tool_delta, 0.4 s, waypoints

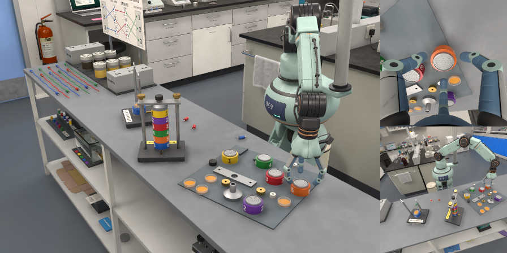R 348 721 1096, -1 100 -1, -13 -1 -99, 71, tips 0 -44 146, 38 22 146, -38 22 146. Base. Camera 783, -1 44 90, 100 2 0

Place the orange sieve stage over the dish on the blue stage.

R498499526500500499501t500500500i500500500m500500500
